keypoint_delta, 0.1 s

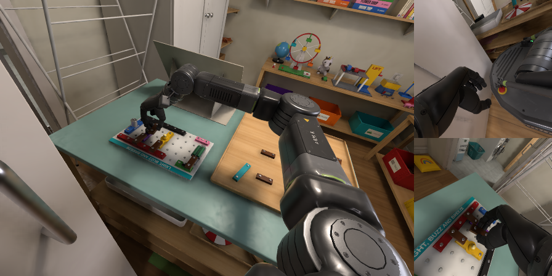R -134 405 486, 0 100 0, -96 0 27, 15, tips 14 31 124, 24 60 125, 6 61 126, -10 43 56, -22 42 51. L -137 806 -315, 8 99 15, 21 13 -97, 31, tips 15 -23 124, 21 -70 126, 4 -70 125, -12 -71 122, -28 -73 109. Base. Head -45 34. Camera 1245, 9 66 74, 99 -14 0

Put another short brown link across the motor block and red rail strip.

R432502507486499505515499501t503520493i497490496m499490496r500500500l501500501 L500500500499499504500501496t500500500i500500500m500500500l500499500 B500500500
